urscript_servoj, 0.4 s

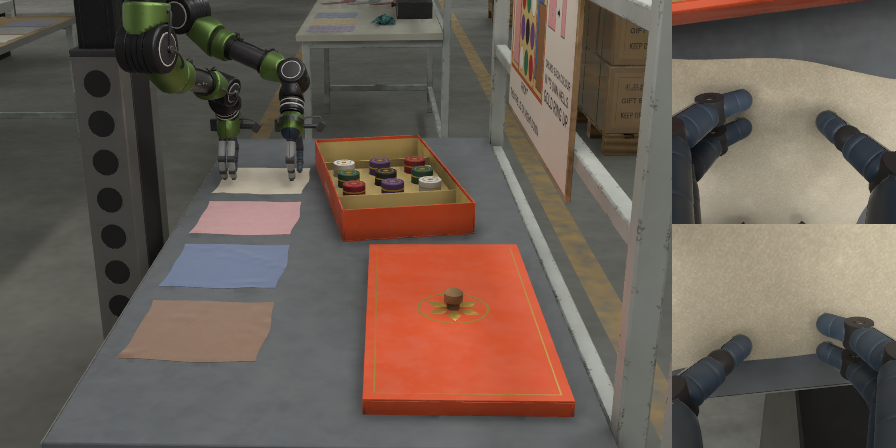R joints -77 -18 90 16 -35 155, 130 76 828, 0 -1 -100, 4 -100 1, 47, tips 0 -32 145, 12 31 147, -12 31 147. L joints -19 -20 92 42 -62 94, 288 84 828, 0 2 -100, 4 -100 -2, 46, tips 0 32 145, 12 -31 147, -12 -31 147. Torso joints 820. Base. Camera 672 -2089 1480, -12 93 -34, 99 12 -2
servoj([-1.3495, -0.3112, 1.5686, 0.2852, -0.6070, 2.7026]) # right
rq_move(161) # right
set_thumb([0.000, -0.032, 0.145]) # right
set_index([0.012, 0.031, 0.147]) # right
set_middle([-0.012, 0.031, 0.147]) # right
servoj([-0.3302, -0.3570, 1.6019, 0.7262, -1.0891, 1.6411]) # left
rq_move(162) # left
set_thumb([0.000, 0.032, 0.145]) # left
set_index([0.012, -0.031, 0.147]) # left
set_middle([-0.012, -0.031, 0.147]) # left
set_torso([0.820])
set_base([0.000, 0.000, 0.0000])

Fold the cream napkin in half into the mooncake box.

servoj([-1.3339, -0.3011, 1.5401, 0.3087, -0.5937, 2.6682]) # right
rq_move(162) # right
set_middle([-0.012, 0.031, 0.146]) # right
servoj([-0.3250, -0.3401, 1.5727, 0.7308, -1.0831, 1.6277]) # left
rq_move(161) # left
